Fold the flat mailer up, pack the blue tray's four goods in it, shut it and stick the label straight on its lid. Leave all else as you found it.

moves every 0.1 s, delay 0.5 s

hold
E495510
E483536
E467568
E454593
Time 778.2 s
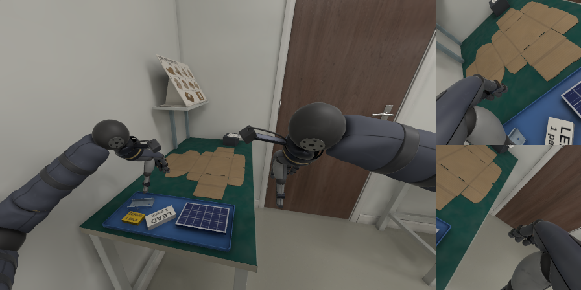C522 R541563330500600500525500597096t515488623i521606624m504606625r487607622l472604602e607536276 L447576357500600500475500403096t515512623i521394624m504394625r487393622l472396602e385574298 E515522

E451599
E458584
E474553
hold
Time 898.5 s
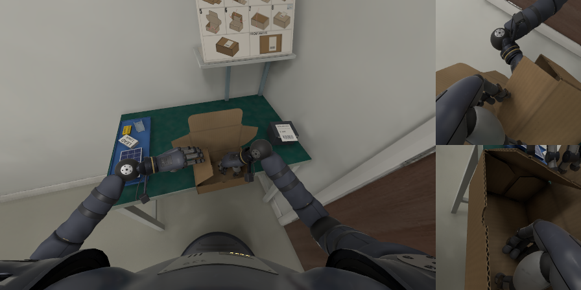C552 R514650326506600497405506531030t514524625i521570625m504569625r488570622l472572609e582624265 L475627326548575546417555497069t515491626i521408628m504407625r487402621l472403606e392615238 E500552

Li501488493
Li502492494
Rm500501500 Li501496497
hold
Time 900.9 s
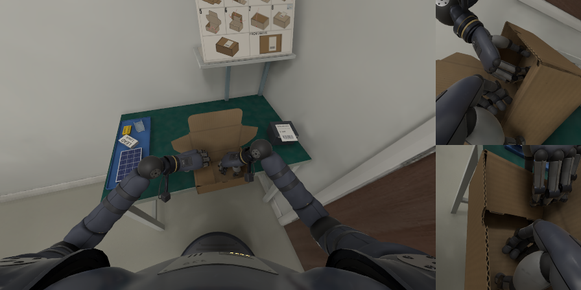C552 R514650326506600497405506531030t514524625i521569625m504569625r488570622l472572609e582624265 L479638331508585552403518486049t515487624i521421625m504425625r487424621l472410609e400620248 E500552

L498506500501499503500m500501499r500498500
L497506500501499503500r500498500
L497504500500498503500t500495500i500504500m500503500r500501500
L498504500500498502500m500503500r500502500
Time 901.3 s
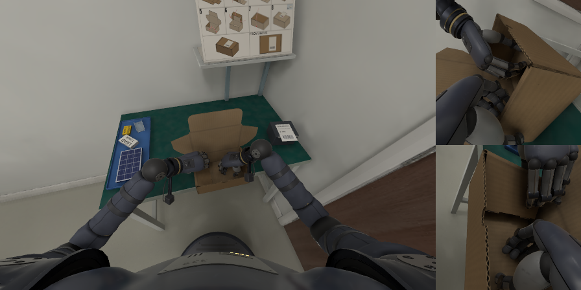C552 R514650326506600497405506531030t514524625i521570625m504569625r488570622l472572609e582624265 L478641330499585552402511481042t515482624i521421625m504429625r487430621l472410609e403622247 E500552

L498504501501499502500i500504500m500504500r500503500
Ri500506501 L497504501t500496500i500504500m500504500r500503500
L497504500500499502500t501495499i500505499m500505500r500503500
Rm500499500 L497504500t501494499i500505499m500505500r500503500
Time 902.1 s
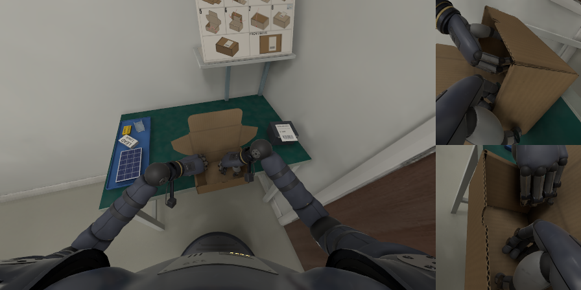C552 R514650326506600497405506531030t514524625i521570625m504570625r488570622l472572609e582624265 L476644330492584554403505478028t515473624i521427625m504432625r488433622l472410609e404623245 E500552

L496504501497500501500t501492498r500503499
L495505500496500501500t501491498i500507499r500503499
L495505501497499499500t501490497i500508498m501508497l500501500
Ri500505501 L494505500498500498500i500509498
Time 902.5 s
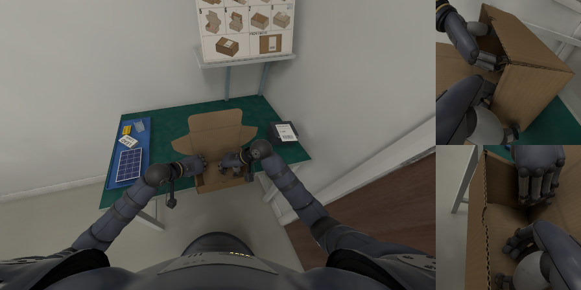C552 R514650326506600497405506531030t514524625i521570625m504569625r488570622l472572609e582624265 L475644329490584553403503476021t515468623i521431625m504434625r488436622l472410609e404623244 E500552

L494506500t502489497r500503499
Ri500505500 Lt502489496i500509497m501509497l500502500
Lt502488496i500510497
Lt502487496i500511497m501510497r501504499
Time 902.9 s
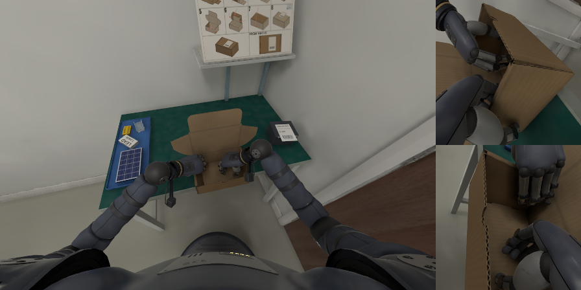C552 R514650326505600497405506531030t514524625i521570626m504569625r488570622l472572609e582624265 L475644329490585551403502477020t515467623i521431625m503434625r487436622l472410609e404623246 E500552

Ri501504501 L495505500t502486495l500502500
Rm500501500 Lt502485495i500512497m500511497
Li499513497
Ri500503501 Lt502484494l500502500
Lt502483493i500514496m501512496
L497506501500499501500t503482493i500515496r500505498
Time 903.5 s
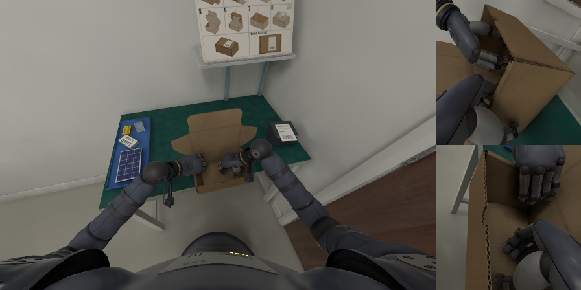C552 R514650325505600497405506531030t514524625i521570625m504569625r488570622l472572609e582624265 L475644329492586551403504477019t515466622i521431625m504434625r488436622l472414609e403622245 E500552

L502507501502499503500t503481493m501513496l500502500
L504507501502499504500t502482493m501512496
Ri500503502 Lt502483494i500511497m501509497r500502499
L501506501t502485495i500507498m500507498r500501500l500501500
Lt502488496i500505498m500506498r500499501
Ri501504501 Lt502490497i500504499m500505499
R502508499499500498500 Ll500501500
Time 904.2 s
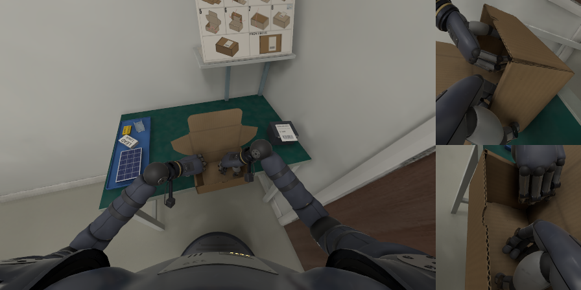C552 R514650326506600497405506531030t514524625i521570625m504569625r488570622l472572609e582624265 L475644330491584553403504477018t515467623i521433625m504435625r487437621l472417609e404623245 E500552

Lt502488496i500505499r500502499
Lt502485495i500506498m501506498
Ri501504501 Lt504473489i500513496m501509496r500504499l501502500
L500506501499499501500t505466485i500516495m501511496l501503500
L499506500t505466484i500517495
L498506500499499501500t505464482i500518494m501513495r501504499l500502500
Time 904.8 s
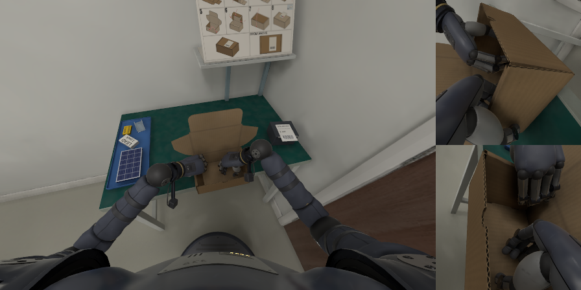C552 R514650326506600497405506531030t514524625i521569626m504570625r488570622l472572609e582624265 L476645330489584554403502476019t515469623i520433624m504436625r487438622l472419609e405623245 E500552

L498506500t506464482i500519494m501514495r501505498l500502500
R501508499 L497506500i499520493l500502500
Ri500504500 L496506500499500500500
L496506500499501499500t505464482m500515494l500502500
L496506500499501499500
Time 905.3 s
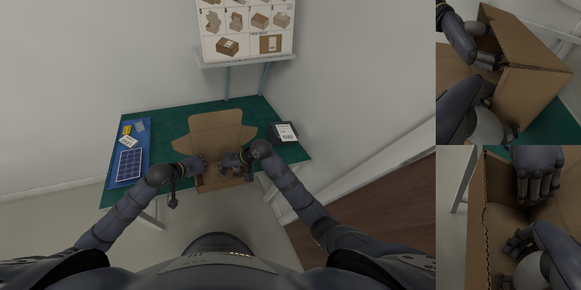C552 R514650326506600498405506531030t514524625i521569626m504570625r488570622l472572609e582625265 L476645330488583554403501476018t515468623i521434624m504436625r487439621l473422609e405623245 E500552

hold
Lt506467483l500503500
Lt506466482i500519493m502515495r500505498
hold
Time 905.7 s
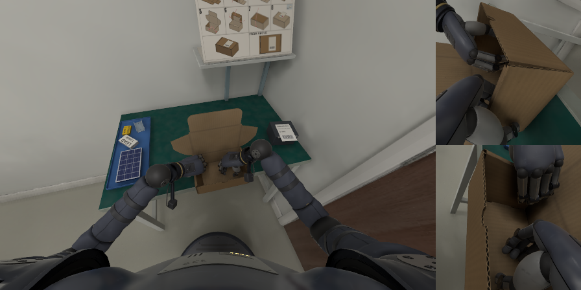C552 R514650326506600497405506531030t514524625i521570625m504570625r488570622l472572609e582625265 L475644329489583554403502476017t515467622i520434624m504436625r488439621l473424609e404623244 E500552

Lt506470484i501514495m501513496r500505498l500503500
Ri500504502m500501501
hold
Lt506469483i499513495l500503500
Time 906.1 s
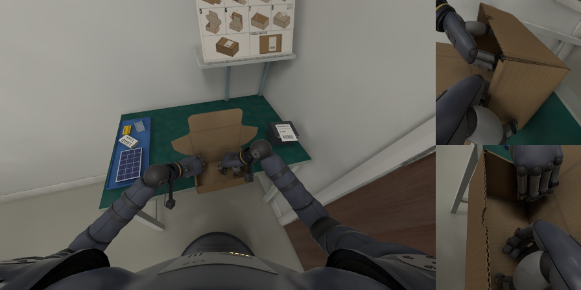C552 R514650326506600497405506531030t514524625i521569625m504569625r488570622l472572609e582625265 L474645329489583554403503477003t515460621i520442622m503442623r488441620l472426609e403622244 E500552

Ri501505502
hold
L501507500500501498500t505474487i500509496m500510495r501504499l501502500
L500512500500503496500t504481492i500505498m500508496r501503499
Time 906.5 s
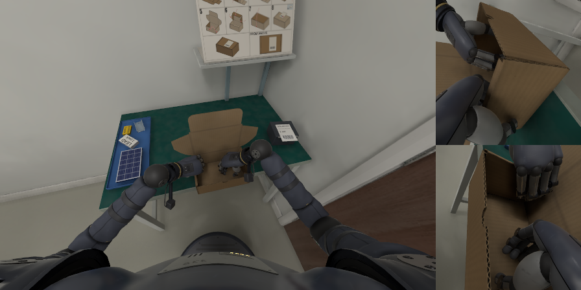C552 R514650326506600497405506531030t514524625i521569625m504569625r488570622l472572609e582625265 L474645329489583554403503477003t515461621i521443623m504442624r487441620l472430609e403622244 E500552

L500516500500503495500t504488496i500501500m500506498r500502500
Ri501505501 L500521501499502496500t503491497m501504499r500500501l500501500
L500522501t503493498i500501500m501503499r500499501
Ri501506500 L500520501t503494498i500499500r500500501
L499521501t503495499m500502500r500501500
Lt503495499i500498501m500501500
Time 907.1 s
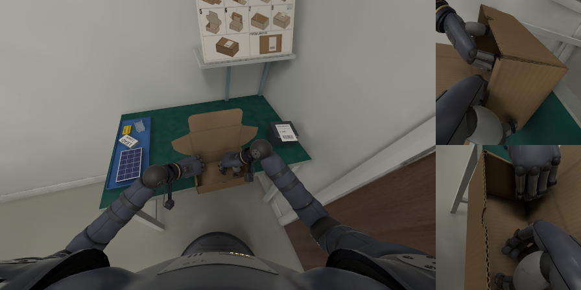C552 R514650326506600498405506531030t514524625i521569626m504570626r488570622l472572609e582625265 L474645329493583556402506479003t514461621i520443623m504442624r488441620l473433609e402621243 E500552

L498519502t503495499i500498501
Ri500504501 Lt503495499
Rm500499500 Lt504496499
Lt504494499i500501500m500502500
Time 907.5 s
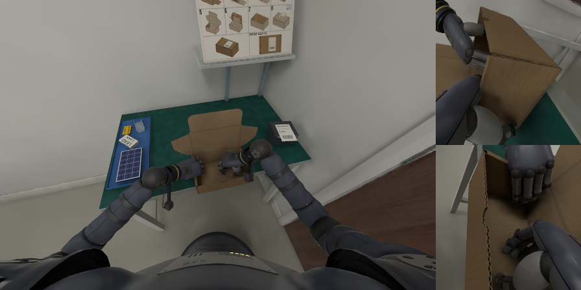C552 R514650326506600498405506531030t514524625i521570626m504570626r488570622l472572609e582625265 L475648330497584555403510480006t512464622i520443623m504443624r488441621l473434609e400621243 E500552

Lt503494499
L498514502t501497500i500501500m500501500
L498508502t499500500i500499500m500499500
Ri501503501 L498503503t500502500i500497500m500498500r500498500l500498500
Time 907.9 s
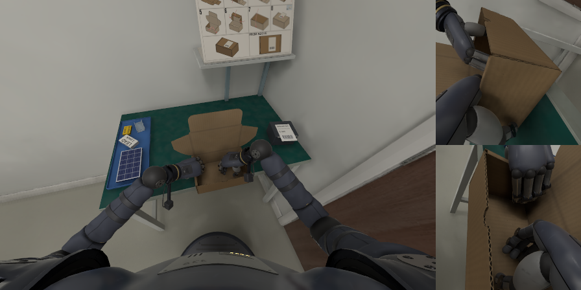C552 R514650326506600498405506531030t514524625i521570625m504570625r488570622l472572609e582625265 L475649329498585553403510480009t513465623i520440624m504443624r488442621l473434609e400621243 E500552

L498498502t500503499i500496500m500497499r500497500l500497500
Rm500501500 L498496502504501500500t500504499i500495500m500496499r500495500l500495500
L499495502t500503500i500497500m500496500r500496500l500497500e499499497
Ri501504502 L500496501501501500500t501503501m500493501r500494500l500499500e500500499
Lt502503501i500498501r500495500
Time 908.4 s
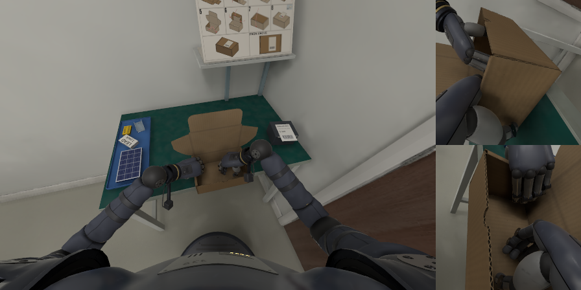C552 R514650326506600498405506531030t514524625i521570625m504569625r488570622l472572609e582625265 L475648329497585553402509480009t513466623i520440624m504443625r488442621l473434609e400620243 E500552

Lt502503501
Li501498501m500498500
Ri500505501 Lt501502501
R502496499501500501500t501492500i500513500m500508500r500508500l500508500 Lt501496500i500504500m500505500r500504500l500505500
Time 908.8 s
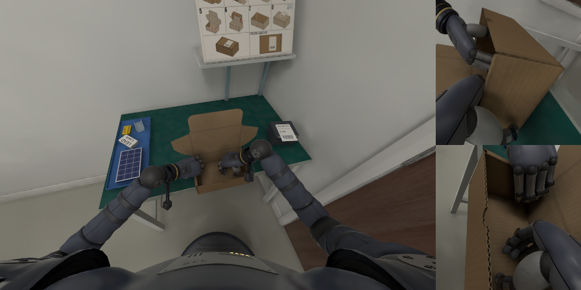C552 R514650326506600497405506531030t514524625i521569625m504569625r488570622l472572609e582624265 L474646329497583555402509481018t512470623i520436624m504438624r488437621l473430609e400620242 E500552

R504473498503500507500t501490500i500518500m500510500r500510500l500509500 L502501501i500505500m500505500
R504452500506500513500i500512499l500508500 Lt500495500i500505500m500505500r500504500l500505500
R506445500508501515500i499501499l500504500e509498495 Lt500496500i500505500m500505500r500504500l500505500
R514452505509504514500i499496500e510499490 Li500505500m500505500r500504500l500505500
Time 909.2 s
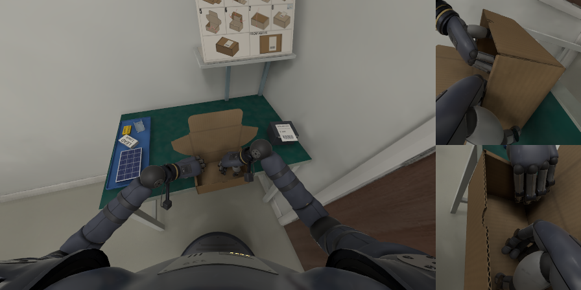C552 R514650326506600497405506531030t514524625i522569626m504569625r488570622l472572609e582624265 L475646329497583555402509482024t514473624i521434625m504433625r488433621l472430609e400620242 E500552

R527463514510508512500i500496500 Lt500496500i500505500m500505500r500504500l500505500
R539476521511512510500 Lt500496500i500505500m500505500r500504500l500505500
R546488524510514507500i500499500 Lt500498500i500505500m500505500r500504500l500505500
R548494525510515506500i500499500e513500477 L501500500t500498499i500502499m500501499r500507500l500506500
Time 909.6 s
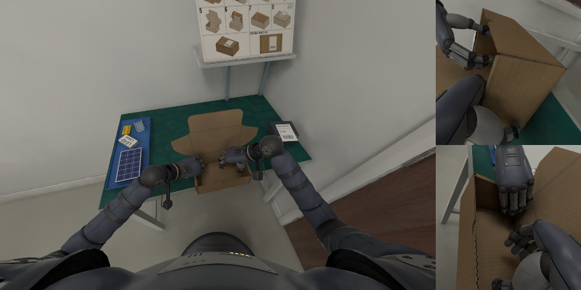C552 R515636325493600503405492532051t515515625i522584626m504579625r488579622l472581609e585624263 L475646329497583555402509482015t515469624i521438625m504438625r488437621l472435609e400620242 E500552

R548496526510516505500e507501478 Lt501492497i500503498m500501498r500507500
R548497526508515504500e505500484 L499501504500501500500t502486495i500504497m500501498l501501500
R548497527507514502500 L497500511500502500500t502483495i499505498m500503499r500502499l501502499
R546497527506513500500 L496500518500502500500t501486496i499506498r500502499
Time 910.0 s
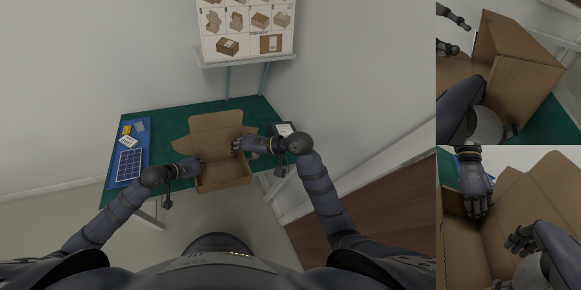C552 R527622332478595520414471541050t515514625i521580625m504579625r488580622l472582609e591623257 L475646329497583555402509482008t515466625i521444626m504444626r488442621l472442609e400620242 E500552

R545497525504513500500 L495500523500503499500t500487496i499507498
R535497518503510500500 L495500524500504500500i500508497
R517498508 L494500525501504500500i500509497m500503498
R503500502 L494500525501504500500
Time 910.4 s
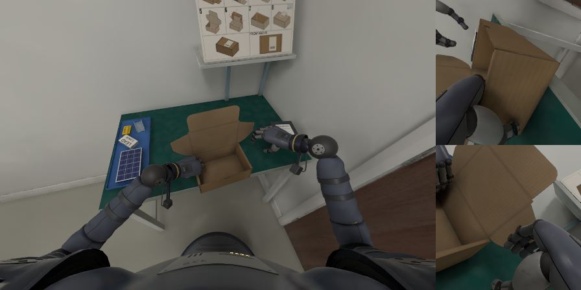C552 R547620345477590537427459554050t515514625i521579626m504579625r488580622l472582609e596623249 L475646330498583555402509483005t516465624i521444625m504445624r487447622l472445610e400620243 E500552

L494500525500504500500
L495500524500504500500e503496519
L496500524500504499500e505497518
L497499519500503499500
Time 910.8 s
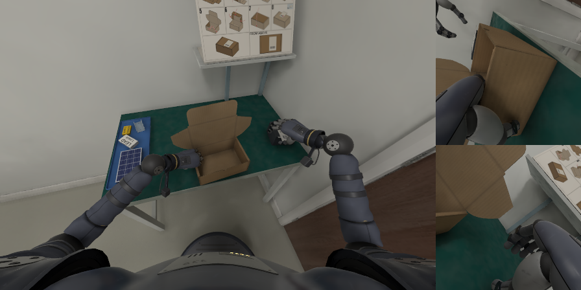C552 R564618354484587546436455563050t515514625i521579626m504579625r488580622l472582609e599621248 L473646339501583555401509488005t516464624i521444625m504445625r487447622l472446609e398618251 E500552

hold
L499500501t499488496i499507497r501503499
hold
hold
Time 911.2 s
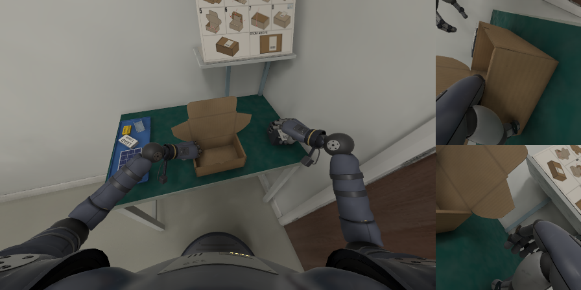C552 R564618354484587546436455563050t515514625i521579626m504579625r488580622l472582609e599621248 L471646350504583555401509494005t516464624i521444625m504445624r487447622l472446609e398615260 E500552

hold
hold
L500500499
hold
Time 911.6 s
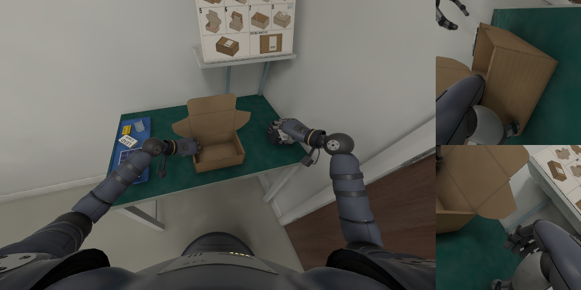C552 R564618354484587546436455563050t515514625i521579626m504579625r488580622l472582609e599621249 L470646354506583555401509496005t516464624i521444625m504445624r487447622l472446609e399614264 E500552

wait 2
B504500499
B516500496
L500500500 B532500491
Lt498488496r501504498l501500500 B545499488
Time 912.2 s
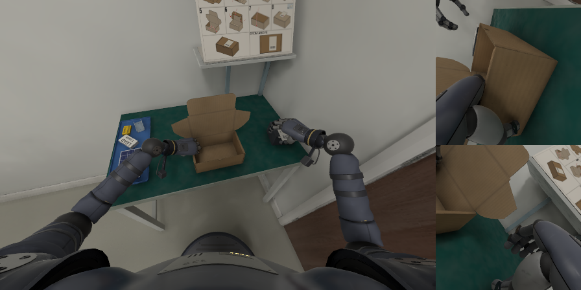C552 R564618354484587546436455563050t515514625i521579626m504579625r488580622l472582609e599621249 L470646353506583555401509496005t516464624i521444625m504445624r487447622l472446609e399614264 E500552

B550499486
B547499488
B538500491
B523500495
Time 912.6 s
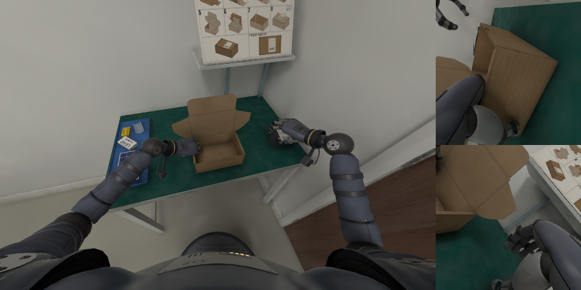C552 R564617355484587546436455563050t515514625i521579626m504579625r488580622l472582609e599621249 L470645354506583555401509496005t516464624i521444625m504445624r487447622l472446609e399614263 E500552

hold
hold
hold
hold
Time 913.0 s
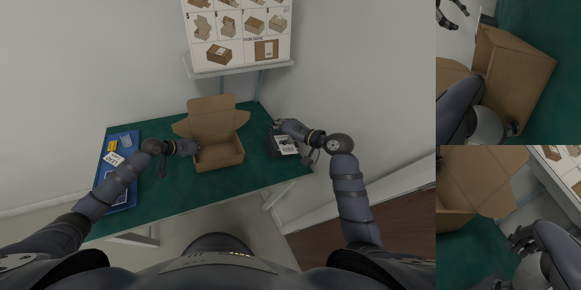C552 R564619354484588545436456563050t515514625i521579626m504579625r488580622l472582609e599621246 L470646353506584555401509496005t515464624i521444625m504445624r488447622l473446609e399614260 E500552

hold
hold
hold
Lt498488496i500507498r500503498
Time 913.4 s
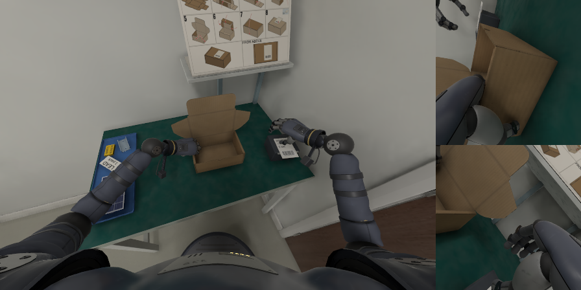C552 R564618354484587546436455563050t515514625i521579626m504579625r488580622l472582609e599621249 L470646353506583555401509496005t515464624i521444625m504445624r488447622l473446609e399614264 E500552

Lt497495499i500496501m500499500r500502499
Lt498517503i501470501m500481503r499493501l498496501
Lt499549497i502442492m499451498r497463502l494481502
Lt502561489i500437484m500434487r498439493l493453494
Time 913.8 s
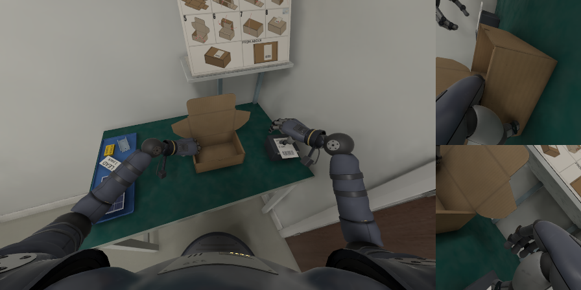C552 R564618354484587546436456563050t515514625i521579626m504579625r488580622l472582609e599621248 L470646353506583555401509496005t515464624i521444625m504445624r488447622l473446609e399614263 E500552

Lt501552483m500445482r499437485l496440480
Lt499531484r502455480l501453477
Lt500514489i500491493l504475480
Lm501496497r502492494l503490489
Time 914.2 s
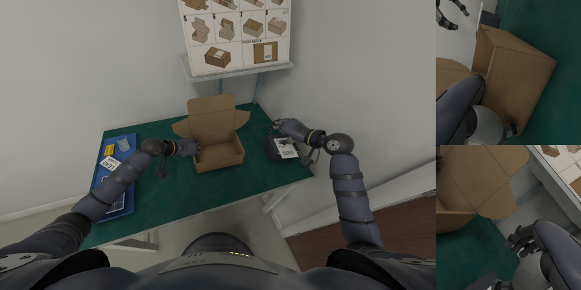C552 R564618354484587546436455563050t515514625i521579626m504579625r488580622l472582609e599621248 L470646353506583555401509496025t514471626i521428627m504435626r487443622l472444610e399614263 E500552

Lt501502497i500497497l501495493
Lt500501499l500497496
R500496500e500496500 L500497500l499497497e500496500
R500489500e500489500 L500490500e500489500
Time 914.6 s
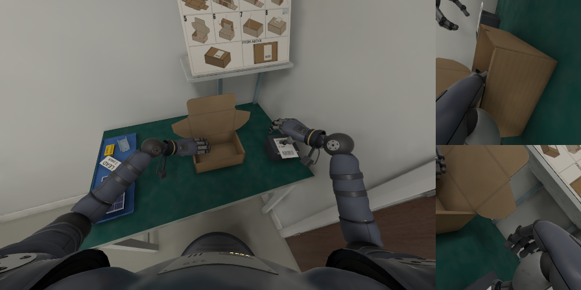C552 R564618354484587546436455563050t515514625i521579626m504579625r488580622l472582609e599621248 L470646353506583555401510496096t514533610i521374611m503372610r486374608l467382592e399614263 E500552

R500482500e500482500 L500482500e500482500
R500476499e501478501 L500476500e500478501
R500473499e502477502 L500473500e499477501
R500475500e501478502 L500474500e499478501
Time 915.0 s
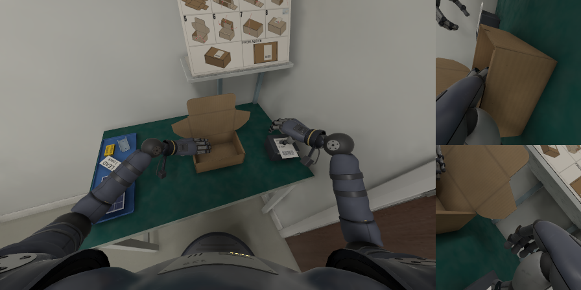C552 R564618354484587546436455563050t515514625i521579626m504579625r488580622l472582609e599621248 L470646353506583555401510496096t515536606i521370607m504370608r488370605l470378587e399614263 E500552

R500479501e500479501 L500478500e500479500
R500480500e499479500 L500480500e500479500
R500480500e500479499 L500480500e500479500
R500479500e500479500 L500479500e500479500
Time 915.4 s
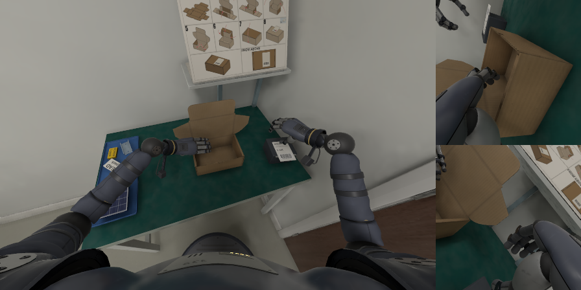C552 R564617354484587546436455563050t515514625i521579626m504579625r488580622l472582609e599622249 L470645353506583555401510496096t515536606i521370607m504369608r488370605l469375583e399615264 E500552

R500481500e499480499 L500481500e501480499
R500487500e498482497 L500487500e502482498
R500495500 L500494500
L500499499
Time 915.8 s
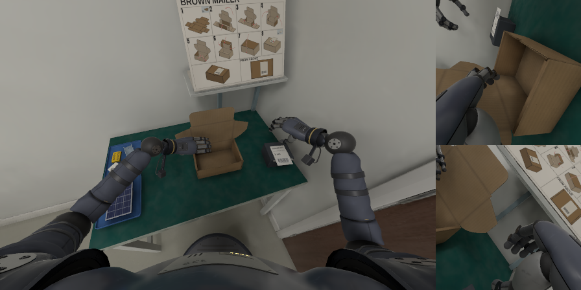C552 R564616354484587546436455563050t515514625i521579626m504579625r488580622l472582609e599622249 L470644353506583555401510496096t515536606i521370607m504369608r488370605l469375583e399615264 E500552

hold
hold
hold
R500499499 L480500488497500500500r500502501l501501502
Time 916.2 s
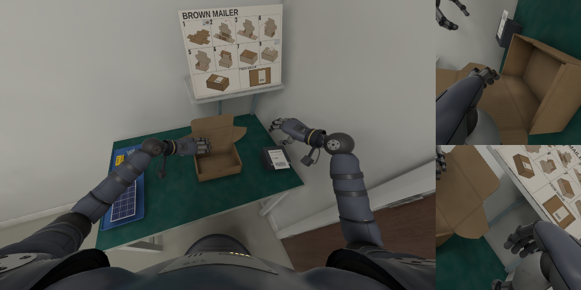C552 R564618354484587546436456563050t515514625i521579626m504579625r488580622l472582609e599622249 L470646353506583555401510496096t515536606i521370607m504369608r488370605l469375583e399615264 E500552

L461502476494500500500t500497502i500502501m500502500
L452503471492499501500t500499500i499500500m500501500
L452503471491499501500t500497502i500502501r500500501
L454503472490499502500t500494504i500503502m500502501
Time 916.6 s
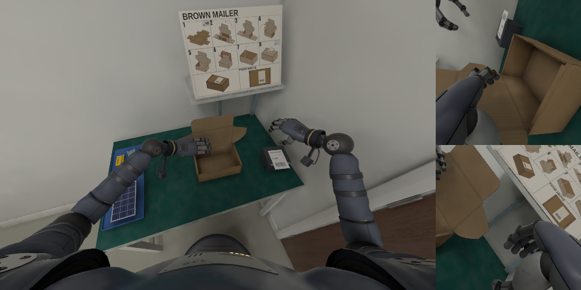C552 R564618354484587546436455563050t515514625i521579626m504579625r488580622l472582609e599621248 L470646353506583555401510496096t515536606i521370607m504369608r488370605l469375583e399614263 E500552

L455503473490499503500t500492506i500505503m500503502
L454503473489498503500t500493505
L453503473488498502500t500495503i500503502
L453503473487497501500t500507496i500497499m500498500
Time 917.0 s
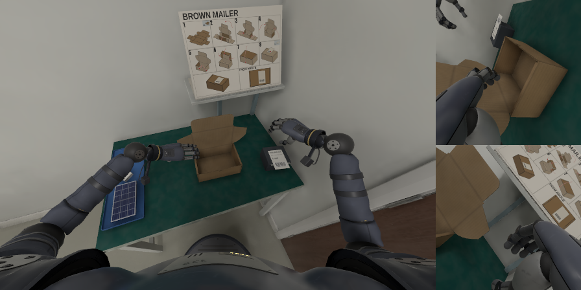C552 R564618354484587546436455563050t515514625i521579626m504579625r488580622l472582609e599621249 L454647343505588547401508494096t515535607i521371607m504371608r488371606l470377586e389609256 E500552

L454503473487496501500
L454503473486495502500
L454503473486494501500
L453503473486493501500
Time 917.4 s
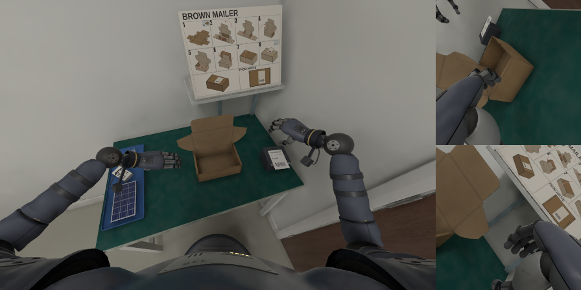C552 R564618354484587546436455563050t515514625i521579626m504579625r488580622l472582609e599621248 L434649330501594533400504491096t515527613i521376610m504373610r488371606l470377586e376597246 E500552

L453504473486493502500
L453505474487494502500
L456506477489495503500
L473503486
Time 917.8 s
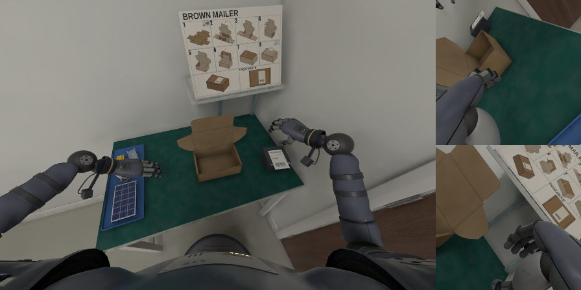C552 R564618354484587546436455563050t515514625i521579626m504579625r488580622l472582609e599621248 L414650318498599514401500484096t515534609i521373609m504371610r488371606l470377586e368583239 E500552

L491501495497499501500
hold
hold
L500513497502499500500t500497503i500504504m500504504r500505504l501503503
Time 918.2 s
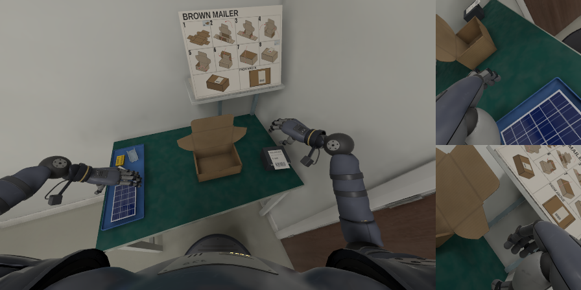C552 R564618354484587546436455563050t515514625i521579626m504579625r488580622l472582609e599621249 L394652306496600495403495475096t515535608i521373609m504371610r488371606l470377586e364570235 E500552

L499527494504498499500t500497502i500501500m500501500
L499533493505497498500t500494505i500503502m500502501
L500530494505497499500t500497502m500501500
L500526495504498499500t500497502i500504503m500502502
